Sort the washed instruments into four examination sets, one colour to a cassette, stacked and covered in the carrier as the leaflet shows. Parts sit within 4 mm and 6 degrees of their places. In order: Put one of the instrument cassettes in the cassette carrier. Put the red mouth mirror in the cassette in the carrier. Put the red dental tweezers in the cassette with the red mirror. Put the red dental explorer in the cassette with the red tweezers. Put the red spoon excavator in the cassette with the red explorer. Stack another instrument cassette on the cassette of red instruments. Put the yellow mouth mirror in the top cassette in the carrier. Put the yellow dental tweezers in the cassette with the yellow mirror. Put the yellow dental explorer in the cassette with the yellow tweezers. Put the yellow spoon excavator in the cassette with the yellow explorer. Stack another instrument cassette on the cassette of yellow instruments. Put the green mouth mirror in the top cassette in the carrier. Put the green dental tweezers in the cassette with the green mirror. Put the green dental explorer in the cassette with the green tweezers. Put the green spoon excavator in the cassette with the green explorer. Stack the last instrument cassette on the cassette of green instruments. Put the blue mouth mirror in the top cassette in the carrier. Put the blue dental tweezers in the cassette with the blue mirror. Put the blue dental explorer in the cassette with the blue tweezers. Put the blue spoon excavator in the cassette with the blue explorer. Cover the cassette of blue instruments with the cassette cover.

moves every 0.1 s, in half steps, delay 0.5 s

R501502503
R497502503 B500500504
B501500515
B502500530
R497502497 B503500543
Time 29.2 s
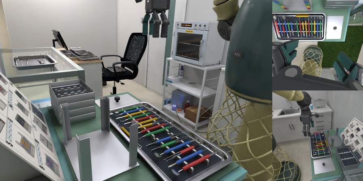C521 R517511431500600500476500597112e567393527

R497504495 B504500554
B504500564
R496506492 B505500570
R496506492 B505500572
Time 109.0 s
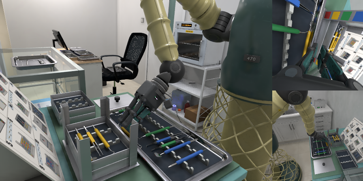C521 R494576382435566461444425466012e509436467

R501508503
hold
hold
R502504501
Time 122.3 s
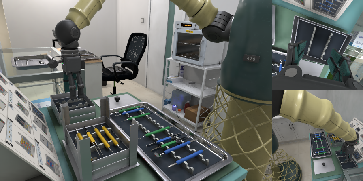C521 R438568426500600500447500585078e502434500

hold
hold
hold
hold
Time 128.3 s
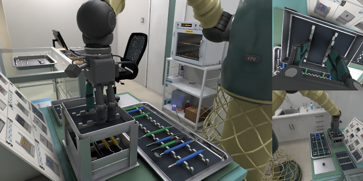C521 R476558363500600500448500586066e520428455

R503502503500500500510
R501502503500500500508
hold
hold
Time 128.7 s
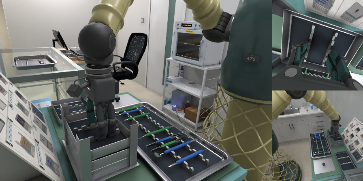C521 R476568363500600500448500586066e517434452

R504496501
R504484501
R504464501
R504434506
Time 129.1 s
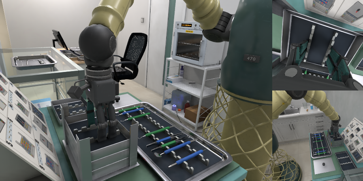C521 R476569363500600500448500586074e517434452

R513414513
R541426541e514462530
R567454572502500501460e517454543
R567478599502500501460e513458550
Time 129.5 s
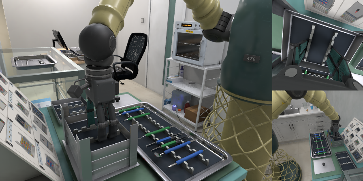C521 R477568363500600500449500586074e517433452

R549494615500500500460
R531502626500500500460
R519504630503500499477
R515510629e487492567
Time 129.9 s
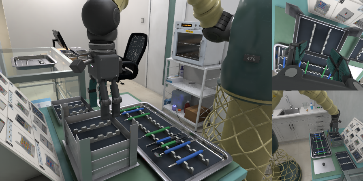C521 R480553367500600499449500586074e522422459

R514524624e483500560
R514554612500500500500e476514530
R510580592e468530496
R508594561e458546461
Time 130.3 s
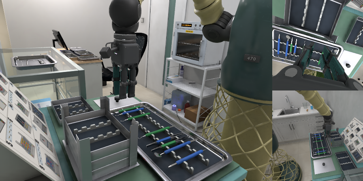C521 R491550390499600499448500586020e527409476

R505590531e458554442
R504568514e463548446
R504540506e471538461
R503518503e479528474
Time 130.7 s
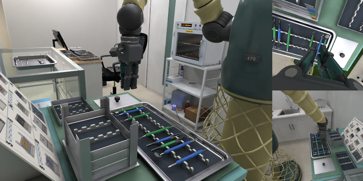C521 R494556417499600499448501586011e528405491

R502510501e483526482
R502506501e483522488
Re482520492
hold
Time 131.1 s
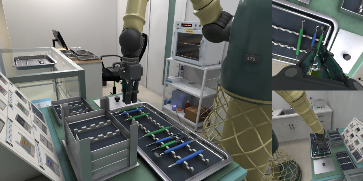C521 R495574425500600499448500586011e522412484

hold
hold
R502500501
hold
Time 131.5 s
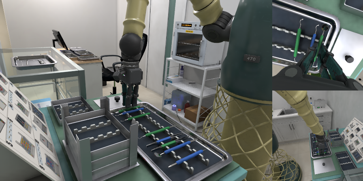C521 R495577425499600499448500586011e522413481

hold
R501514503499502502500
R501526503
R502526501
R502518501
R502508501
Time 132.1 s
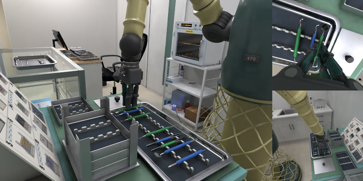C521 R495577425499600499448500586011e522413481

R502502501500500500495
hold
hold
hold
